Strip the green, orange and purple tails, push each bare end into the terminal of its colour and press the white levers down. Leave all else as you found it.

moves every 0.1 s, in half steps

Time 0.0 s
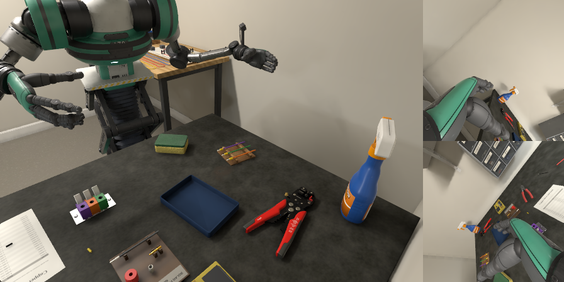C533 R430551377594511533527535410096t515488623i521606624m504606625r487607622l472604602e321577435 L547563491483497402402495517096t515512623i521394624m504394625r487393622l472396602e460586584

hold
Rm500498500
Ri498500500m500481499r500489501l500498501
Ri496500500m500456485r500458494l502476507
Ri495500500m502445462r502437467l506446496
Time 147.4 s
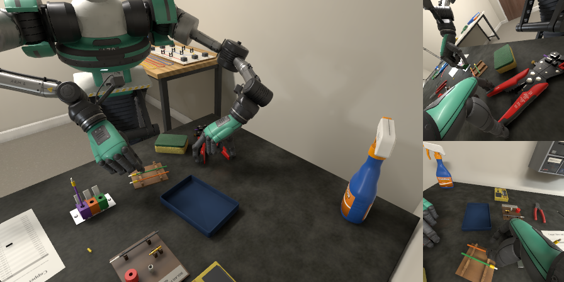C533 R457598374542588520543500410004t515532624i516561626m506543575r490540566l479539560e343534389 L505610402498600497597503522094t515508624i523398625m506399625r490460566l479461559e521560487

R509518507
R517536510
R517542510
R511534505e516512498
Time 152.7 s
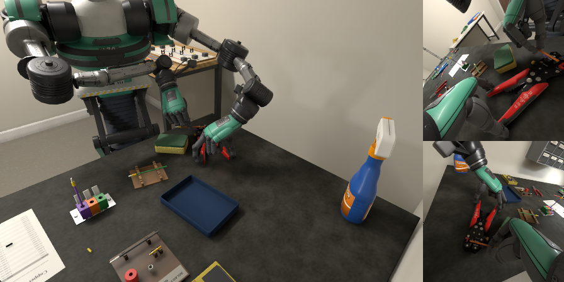C533 R483607439534594505511502401000t515538624i516553626m507544567r490542559l478541554e400555405 L505610402498600497597503522094t515508624i523398625m506399625r490460566l479461559e521559487

R504512502e499522510
R506506501e499520510
R504502502e501512506
hold
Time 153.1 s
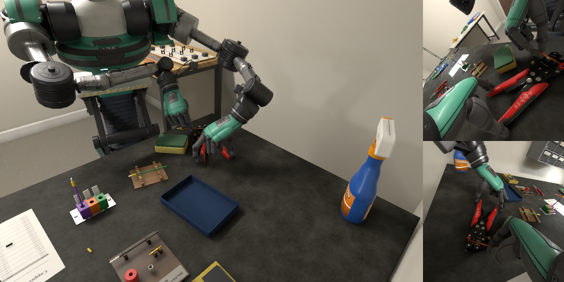C533 R484608439534594506511502401000t515538624i516553626m507544567r490542559l478541554e399559407 L505610402498600497597503522094t515508624i523398625m506399625r490460566l479461559e521559487

hold
hold
hold
hold
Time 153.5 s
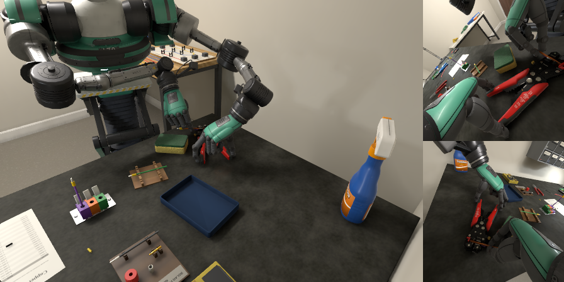C533 R483608439534594506511502401000t515538624i516553626m507544567r490542559l478541554e399559407 L505610402498600497597503522094t515508624i523398625m506399625r490460566l479461559e521559487

Lt500496500i500504500m500503500
Lt500494500i500506500m500505500
Lt500496500i501506500m500501500
Lt500494502i500502501m500502501
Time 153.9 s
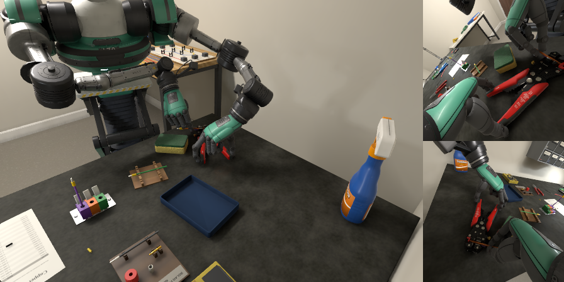C533 R483608439534594506511502401000t515538624i516553626m507544567r490542559l478541554e399559407 L505610402498600497597503522091t516507624i524402625m506400625r490460566l479461559e521559487

Lt500487503i500504502m500505501r500499498l500500498
Lt500480502i499508502m500509500r500500497
Lt500481502i499510502l501500497
Lm500509500r500500497
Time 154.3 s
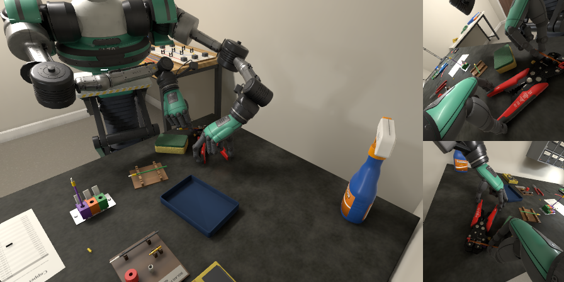C533 R483608439534594506511502401000t515538624i516553626m507544567r490542559l478541554e399559407 L505610402498600497597503522084t515501625i523403626m506401625r490460563l479461557e521559487

Li499510501m500509500r500500497l501500498
Lt501485501r500500497l500500498
Lr500500497l500500498
hold
Li500508501r499499497l500499498
Rt500504499i501495498
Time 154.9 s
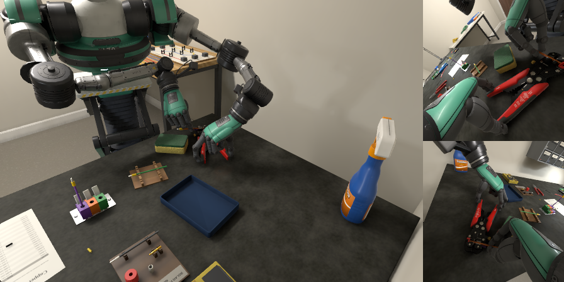C533 R483608439534594506511502401000t515538624i516553626m507544567r490542559l478541554e399559407 L505610402498600497597503522084t515502625i523403626m506402625r490460558l479460553e521559487

Rt500501500i500499500
Rt500499500i500501500 Lr500499499l500499499
Rt501498500i500501500
Rt500497500i500501499
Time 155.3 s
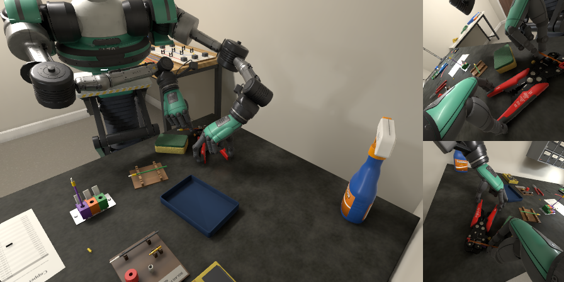C533 R483608439534594506511502401000t515537624i516554626m507544567r490542559l478541554e399559407 L505610402498600497597503522084t515502625i524403626m507402625r490459557l478459552e521559487

Rt500497500i499503500 Li499508501r500499499l500499499
Rt500495500i499510499m500500502r500499501l500500501
Rt500497500i499513499m500500504r500499504l501499503
Ri499508498m499500505r500499505l501499504
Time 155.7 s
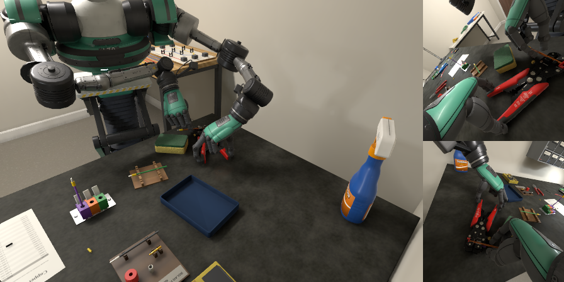C533 R483608439534594506511502401004t515533624i516560626m507543569r490541560l478540555e399559407 L505610402498600497597503522084t515502625i524404626m507402625r490458556l478458551e521559487

Ri500502499m499500505r500499504l501499504
R500494500i500498500m500500502r500500502l500500502
R500476500m500500502r500500502l500500502e498508502
R499460494500500498500t500503500i500500501r500500502e492512501
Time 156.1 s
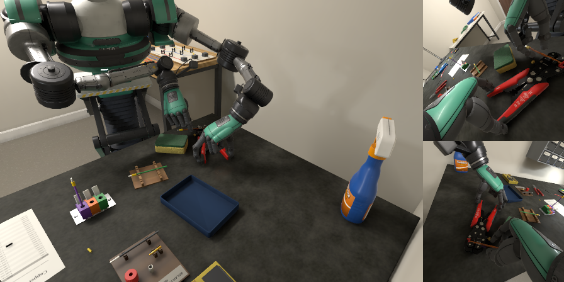C533 R484606439534594506511502401005t515532624i516562625m506543573r490540565l479539559e399559407 L505610402498600497597503522084t515502625i524404626m507402625r490458556l478458551e521559487

R500462474499502494500t500504500i500497500
R499472450499502486500t500504500i500496500
R501488422500502478500t499504500i500495500
R499502402501502474500t500504500i501496500
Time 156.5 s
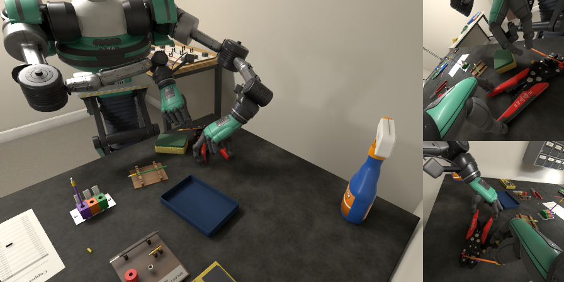C533 R484600432540592505510501401000t515536624i516560625m506543574r490540566l479539560e392560403 L505610402498600497597503522084t515502625i524404626m507402625r490458556l478458551e521559487

R497508390501504472500t500504500i501495500e418500462
R497508390501504470500t500504500i500495500e421498467
R500510394501502470500t500504500i500495500e425500475
R501516403501502474500t500502499i500497499e436508486
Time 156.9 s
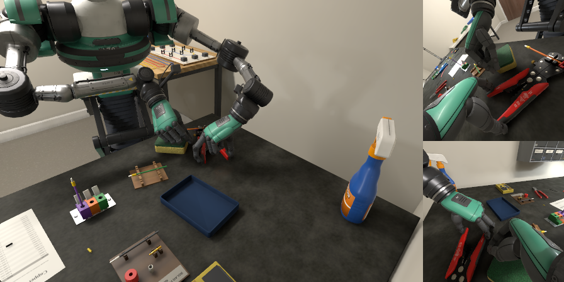C533 R485602408559580505508500400000t515541624i516554626m506543574r490540566l479539560e376560396 L505610402498600497597503522084t515502625i524404626m507402625r490458556l478458551e521559487

R501532432500502482500t500506498i501493498m500500498r500500498l500500498e460516498
R502544462501502488500i501494498m500500497r500500497e482520506
R509542489t500505499m500500497r500500497l501500497 Lt502485501i499508501r500499500
R512528499m500500497r500500497
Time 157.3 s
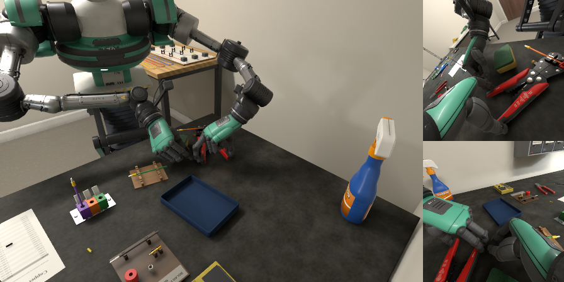C533 R486609398567574505507500400000t515542624i516553626m506543571r490540563l478539558e371563396 L505610402498600497597503522084t515502625i524404626m507402625r490458556l478458551e521559487

R510514503m500500497r500501498l501501498
Rr500501498l500501498
hold
Ri501496498
Rt501504498 Lt501478501i499511501m499510500
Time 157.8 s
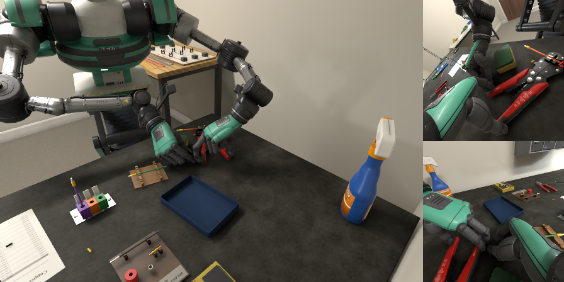C533 R487611398567574505507500400000t515542624i517553626m506543568r490541561l479540555e373564397 L505610402498600497597503522084t516502625i523404626m506403625r490457556l478458551e521559487

R506500501i501496499 Lt502462498i499519501m499518499l501501501
R512500501 Lt503455496i499522501m499522498
R514500503 L494500499500502500500t503454494i499524500m500523498
R514498503 L490500499500506500500t503454494l500499499
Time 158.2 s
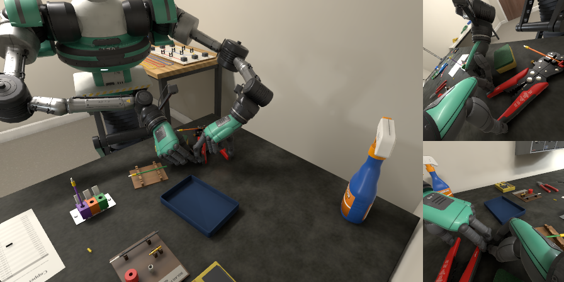C533 R489611398567574505507500400000t515541624i517553626m506543568r490541561l479540555e374564398 L505610401498600497598503522080t516501625i523406626m506405626r490457556l479459552e521559487

R515498507t500504499 L486502497500508500500t502453494
R517498506 L484502498500508500500i499521500m500518498
R519498508 L480504496500508500500
R523498510t502519492i504480491 L478504496500508500500t499450494i499517500m501514498
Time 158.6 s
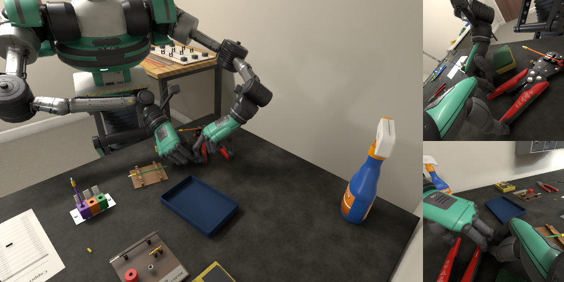C533 R490611398567575504506500400000t515542624i516553626m506543568r490541561l479540555e375565398 L504610401498600497598503519080t519504625i523410626m505410626r490457556l478458551e521560485

R525498512t505532482i508467480m500501499r500501499l500500499 L474506497502510500500i500518500m501516497
R527498513t506537476i509461473m500500497r500501498l500501498 L471506495502510500500
R529496513t506532480i509466478m500500497r500501497 L469508495502512500500
R534496515t504523486i507473484m500500497l500501498 L467508493500512500500
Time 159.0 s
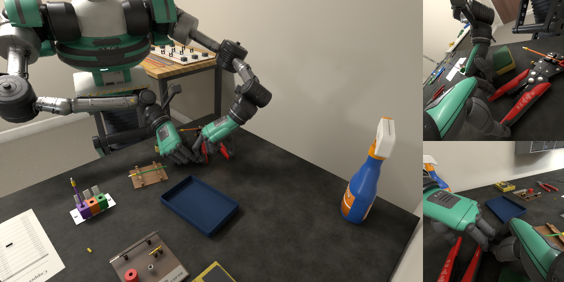C533 R490611399566575504505500400000t514546622i516553626m506544566r490542559l478541553e376565399 L504610401498600497599503515078t520508623i523415627m505416626r490457556l478458551e520560484

R536496517t507533478i510462474m500500497r500501497l500501498 L463510493502512500500
R538496516t507533479l500501498e531494507 L461510494502512500500
Rt507532480i509461474m500501498 L463512495502512500500
L463514495502512500500t499450494m501497499
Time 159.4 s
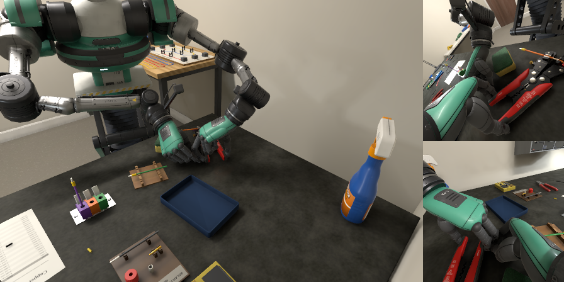C533 R492611399567574503504500400000t513548620i516554625m506544563r490543556l478542551e378565399 L502609400497600496599503511059t519502625i523426627m505431624r490457556l478458551e519560483

Ri509460474
Rt508532481
hold
Ri510459474
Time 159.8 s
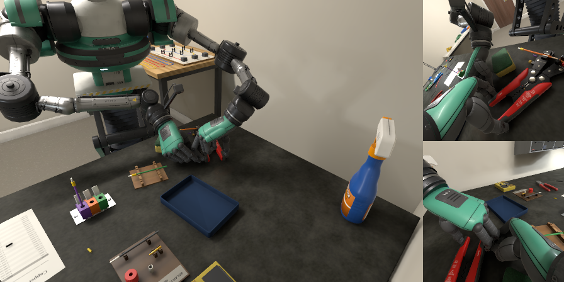C533 R492611399567574503504500400000t513549621i516555626m506545562r490543556l478542551e378565399 L501609400497600496599504509057t519501625i522427626m505432623r490457556l478458551e519560482

R529496513t508532480i510458473
hold
L471514495
R525496510 L476512496
R521498508 L480510496
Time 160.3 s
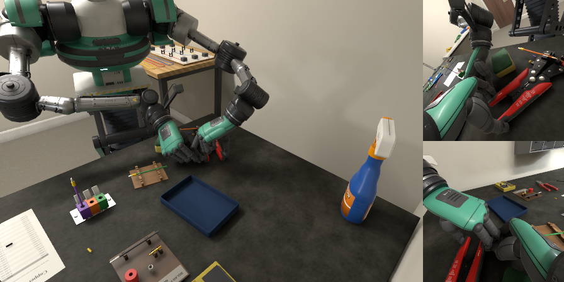C533 R492611399567574503504501400000t513550621i516556626m506545562r490543556l478542551e378565399 L501609400496600496600504509056t519500625i523426627m506430623r490457556l478458551e519560482

R515498507 L488508497
R510498503 L490506499
R506498501 L494504499502504498500
R500498500t507531481i509458474 L494502499
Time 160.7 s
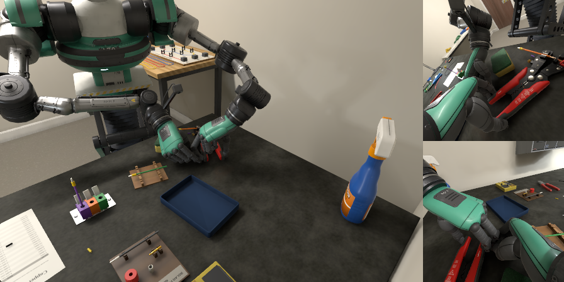C533 R491611399567574505506501400000t513550621i516555626m506545562r490543556l478542551e377565399 L502609401496600497600504508056t520494625i523421627m505424624r490457556l478458551e519560482

R486492499t505519489i506469484m500500502r500499502l500499501 L492502499
R474480502t503497500i502491496m500498507r500498507l501498505 Lt500453487i499523494m500516496
R473456515498496504500t502484503i499506500m500499508r500499506l501496506e482476484 Li498526493m500520494
R479440534497492510500t503484503i499508500r500499504l501498506e496466482
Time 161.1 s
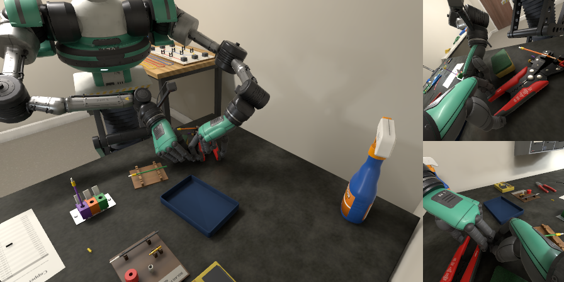C533 R487608399566575505507501400000t514544622i516559626m506543569r490541561l479540555e373563397 L501609400496600497600504506056t518489625i524417626m506419624r490457556l478458551e519560482

R482446568498488518500i499506499m500500502r500500502l500499504e513468489
R483462596496482524500i501496498m500500502r500500502e530478497
R482478610497480528500t500498500i501495498m500500502r500500502e543484504 Lt503455486i499523495
R478488609497480530500i500498500m500500502r500500502e549488509
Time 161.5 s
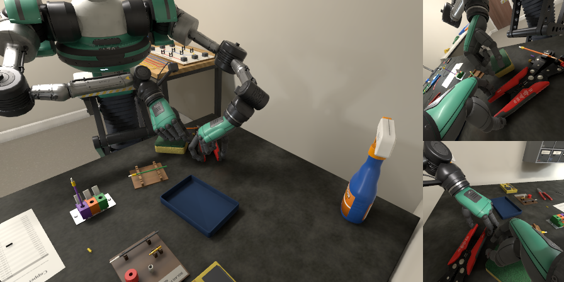C533 R483601413555583509516500401007t515532625i515564625m506544572r490541564l478539559e378559396 L501610400497600497600503506056t517490625i523419625m506420624r490457556l478458551e519560481

R478490605497482530500m500500502e556488515
R479490596497484528500r500499501e556490519
R485492576498486522500i500499500e546494518
R489494553500490516500e531496513
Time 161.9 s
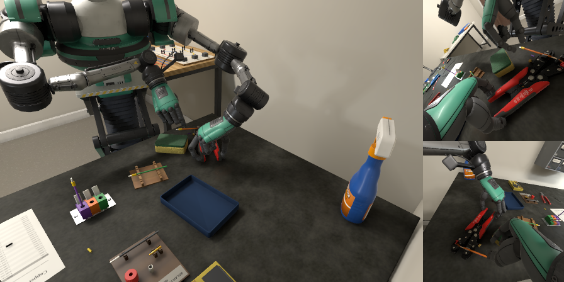C533 R478600433536592512527502404007t515531624i515563625m507544574r490540566l478539559e388557399 L501610400497600497600503506056t518490624i524418625m506420624r490457556l478458551e519560481

R495498527
Lt504455487
hold
hold
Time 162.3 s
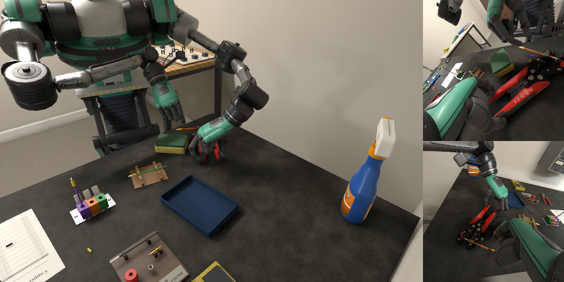C533 R477599438531594513530503405007t515531624i515562625m507544574r490540566l478539559e390557400 L501610400497600497600503506056t518490624i524419625m506420624r490457556l478458551e519560481

R514514503502502498500t500501500i500499500
R529530505502504496500t500506499i501494499m500500499r500500499
R529534505502504496500t500501500i500499500m500500501r500500501
R518530502500502496500r500500501
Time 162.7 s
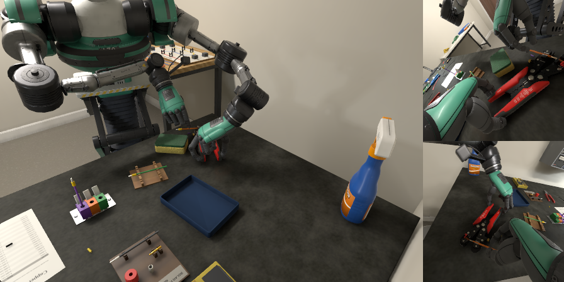C533 R482605439534593514528504404003t515534624i516560625m507544574r490540566l478539559e392559402 L501610400497600497600503506056t518490624i524419625m506421624r490457556l478458551e519560481

R508526501 Lt505455487i498524496
R502522500
R500514500
hold
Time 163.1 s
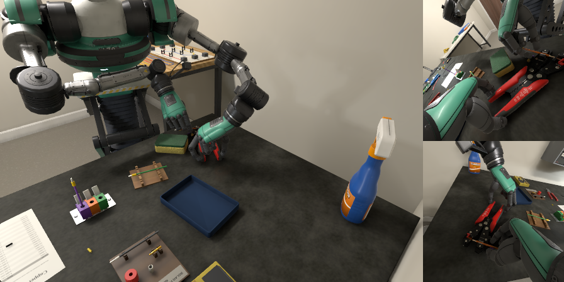C533 R482609439534593513528503404005t515532624i515561625m507544575r490540566l478539559e392561404 L501610400497600497600503506056t520490625i523418626m506421624r490457556l478458551e519560481

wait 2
R496498500
R492498499500498498500t500503500i500498500
Rt500505500i501495500
hold
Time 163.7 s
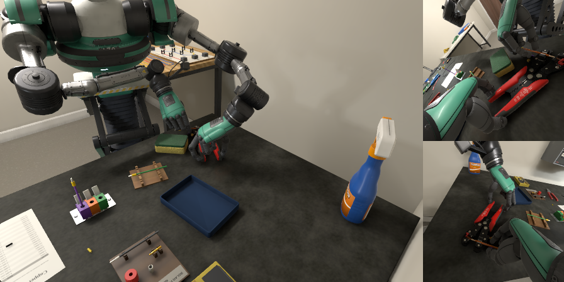C533 R481608439535593513528503404001t515535624i516559626m507544575r490540566l478539559e391561403 L501610400497600497600503506056t520490625i523418626m506421624r490457556l478458551e519560481

Rt500505500i501495500
Rt500504500i500495500
Rt500503500i500495500
Rt500502499i500498499
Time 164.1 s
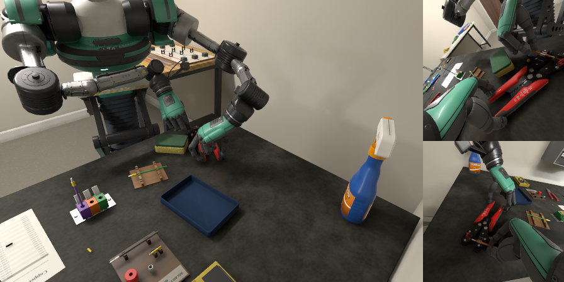C533 R482608439535593513529503404000t515538625i516555626m507544575r490540566l478539559e391561403 L501610400497600497600503506056t520490625i523418626m506421624r490457556l478458551e519560481

Rt500507497i501494497m500500497r500501498l501501499
Rt501507497i501494497r500500497l501501497
Ri501496498m500500497
Rt501507498i501497498m500500497r500500497l500500498
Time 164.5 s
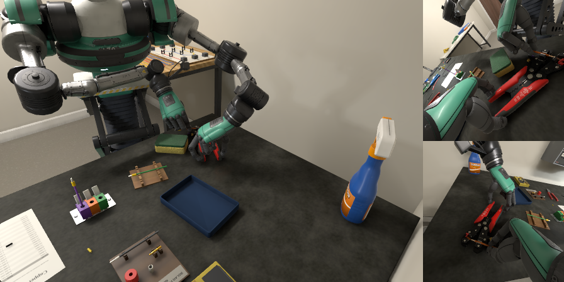C533 R482608439535593513528503404000t515538624i516552626m507544572r490540564l479540557e391561403 L501610400497600498600503506056t521490624i523418626m506421624r490457556l478458551e519560481

Ri501497498m500500497r500500497l500500498
Ri501497498m500500497r500500497l500500498
hold
Ri500497498m500500497r500501498l500501498
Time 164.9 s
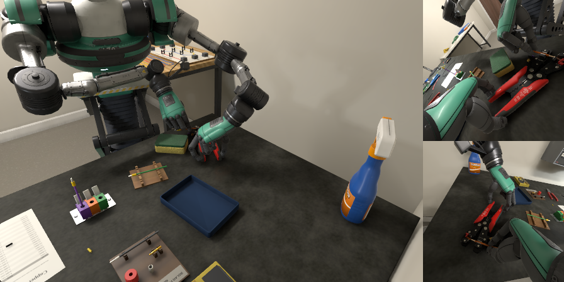C533 R482608439535593513528503404000t515538624i517552626m507544568r491540560l479540554e391561403 L501610400497600498600503506056t521490624i523418626m506421624r490457556l478458551e519560481

Lt501465493i498519497m499515496
L502498500500496500500t500488499i499506499m500505499
Ri501497498r499501499 L504498502500494500500t500501500i500499500m500499500
L506498501500492500500t500501500i500499500
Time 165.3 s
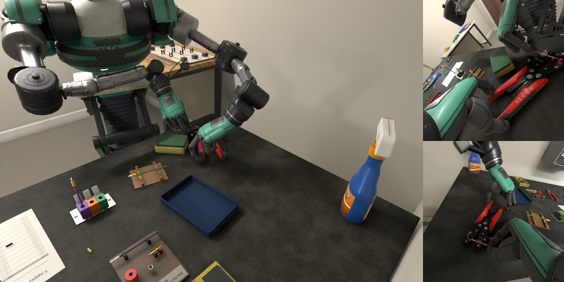C533 R482608439535593513528503404000t515538624i517552626m507544566r490541559l479541553e391561403 L501610401498600497600503509073t523501624i523412625m506413624r490457556l478458551e519560482

L506498501500494500500t498497500i500499500m500500499
L506498501500494500500t491493501i500502500m500502501r500503510l501503509
L506498501500494500500t490479501i500511500m500511500r500503508l501503507
L506500501500494500500t492468499i499517500m500518499r500501503l500501503
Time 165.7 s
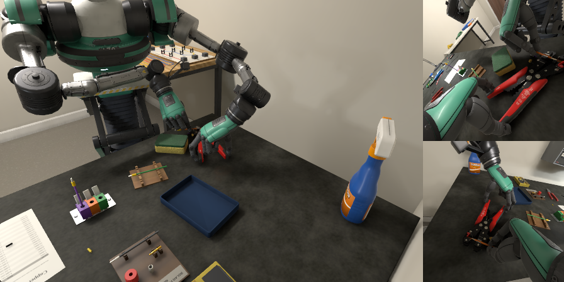C533 R482608439535593513528503404000t516538624i517553626m507544566r490542559l478541553e391561403 L503610401498600497599503513082t522504624i524407625m506407625r490460564l479461557e520560484

L508500501500494500500t496471500i499515501m500516499l500500498
L508498501500494500500t500492501i500504501m500505500
Ri500495497 L506498501500494500500t501502500i500499500m500500499l501500500
R498498504502498500500 L506498501500494500500t501502500m500500499
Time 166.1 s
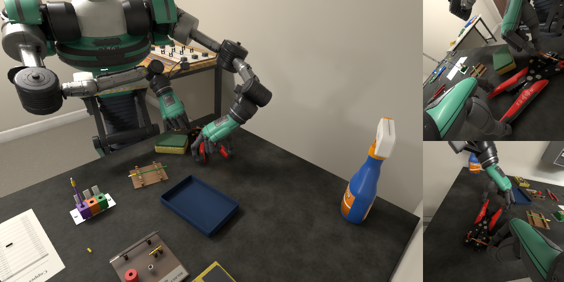C533 R482608439535593514529503404000t516539624i516554626m507544566r490542559l478541553e391561403 L504610401498600497598503518087t523507624i524405625m506405624r490459561l479461556e520560485

R498498502 L506500501500494500500t500501500i499500500m499500500
R500500500500500500500 L506500501500494500500t500499500i500499500m500500501
L504500502500494500500t500501500i500498500m500498500
R500500500 Lt497503500i500493500m500494500r500500502l500500502
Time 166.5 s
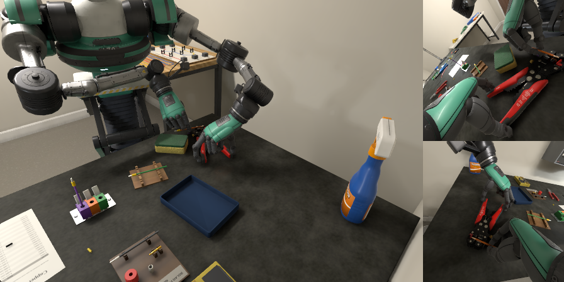C533 R482609439535593514529504404000t515539624i516554625m507544566r490542559l478541553e391561403 L505610401498600497598503522093t523510623i524402625m506402625r490459562l479460556e521560486

Lt493502500m500494500
L500500500t493499501i500498501m500496501r500500502
R498498498 Lt496497501m500500501r500500502l500500502
R494498499e497492494 Lt498497501
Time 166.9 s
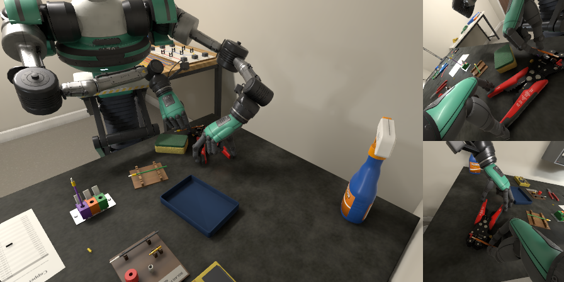C533 R481608439535593514529504404000t515539624i516554625m507544566r490542559l478541553e391561403 L505610401498600497597503522096t516510624i524398625m506398626r491459564l479461559e521560487

R488496497 Lr500500502
R490488497
R494478499498500502500 Lt499498501
R498474502497500510500
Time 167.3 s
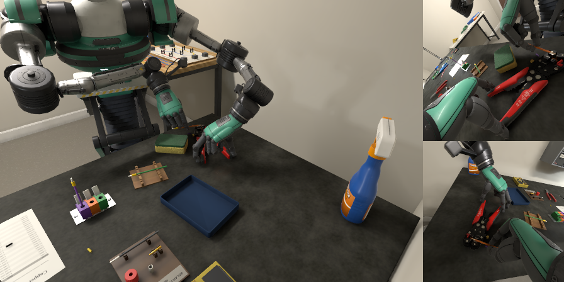C533 R480606438534593513529503404000t515539624i516554625m507544566r490542559l478541553e390560402 L505610401498600497597503522095t515508624i524398626m506398626r491459566l479460559e521560487

R501472506494500521500
R501474508491500531500e546486522
R501474510489500535500
R501478510491502531500 Lt500498501i500499500
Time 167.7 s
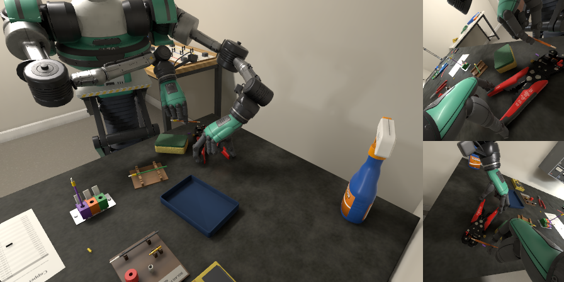C533 R479601440517598509528504404000t515539624i516554625m507544566r490542559l478541553e398557405 L505610401498600497597503522094t515508624i524398626m506398626r491459566l479460559e521560486

R501484508492502523500 Lt500490502i500503501m500505500r500500498l500500499
R500492504495500513500 Lt500482503i500507502m500509500r500500497l500500497
Lt501479503i499509502m500511500
Lt501484503i499507502m500509501r499500497l501500498
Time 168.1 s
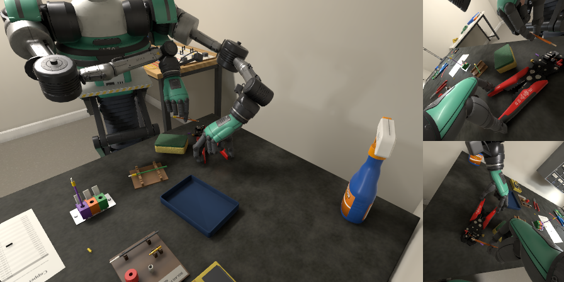C533 R479599440506600505527503404000t515539624i516554625m507544566r490542559l478541553e403555408 L505610401498600497598503522085t514501626i524401626m506401626r491459563l479460557e521560486

Lt501489501m500507500r499500497l501499498
Lt501492501i500504501m500506500l501499498
Lt501493501i500503501m500505500r500500497l500500498
R502500500500500502500 Lt501494501m500504500l500500499
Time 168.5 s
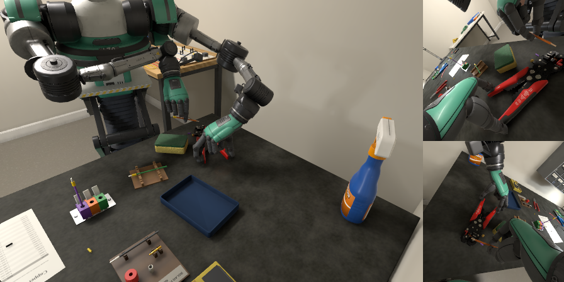C533 R479599440506600505527503404000t515539624i516554625m507544566r490542559l478541553e403555408 L505610401498600497598503522087t515503626i524401626m506401626r490460560l479460554e521560486

R510502497497504508500 Lt500497500i500501500m500501500r500500501
R522506494493506515500 Lt499500500i500499500m500499500l500500501
R527508493492506517500 Lm500498500
R524506494493506515500 Lt500499500i500498499
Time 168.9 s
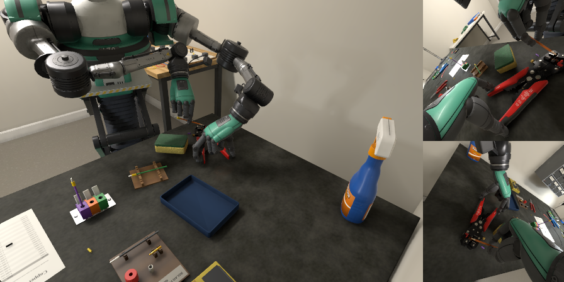C533 R482601439496600500524501403000t515539624i516554625m507544566r490542559l478541553e408553412 L505610401498600497597503522092t515506625i524400626m506399625r490460561l478460555e521560487

R514502497497504508500
L500498500
hold
Lt499497501
R500502500 Lt499496501
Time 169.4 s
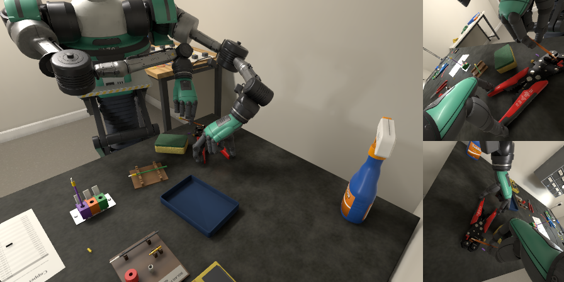C533 R483601439494600500522501403000t515539624i516554625m507544566r490542559l478541553e411553415 L505610401498600497597503522092t515507624i523400626m506399625r490460561l478460555e521560487

R502508500500500502500 Lt499495501
R502514502
R496514500 Lt499495501i500498499
R488510497500498500500 Lt499495501
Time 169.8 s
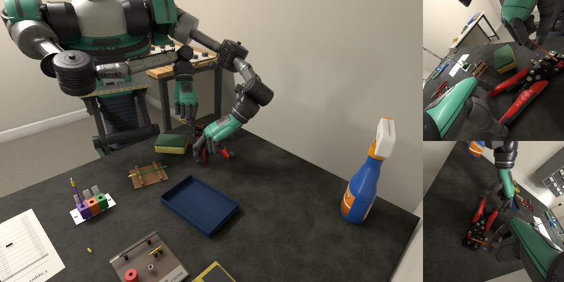C533 R484603439493600500522502403000t515539624i516554625m507544566r490542559l478541553e411554415 L505610401498600497597503522091t515506625i523400626m506399625r490460561l478460555e521560487

R479504494 Lt499494501
R473500493 Li500498499
R469500491 Lt500494501
R469498493
